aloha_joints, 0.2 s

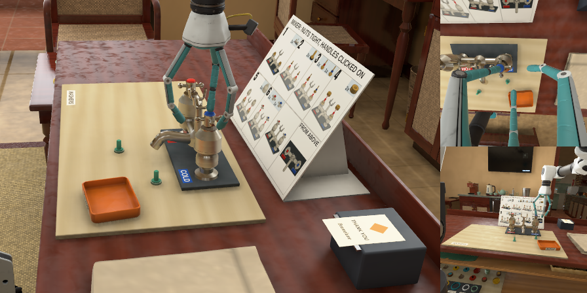R joints 65 51 -63 60 -106 87 -50, 626 -411 169, 2 3 -100, -57 -82 -4, 70, tips 0 -40 198, 37 21 200, -37 21 199. Torso joints 436. Base. Camera 298 -1375 626, 31 83 -45, 94 -33 6
[1.143, 0.889, -1.100, 1.040, -1.845, 1.513, -0.872, 0.40, 0.000, -0.040, 0.198, 0.037, 0.021, 0.200, -0.037, 0.021, 0.199, 0.436, 0.000, 0.000, 0.000]

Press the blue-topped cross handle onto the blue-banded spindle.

[1.144, 0.868, -1.117, 1.013, -1.866, 1.521, -0.876, 0.42, 0.000, -0.045, 0.201, 0.037, 0.021, 0.200, -0.036, 0.021, 0.199, 0.435, 0.000, 0.000, 0.000]
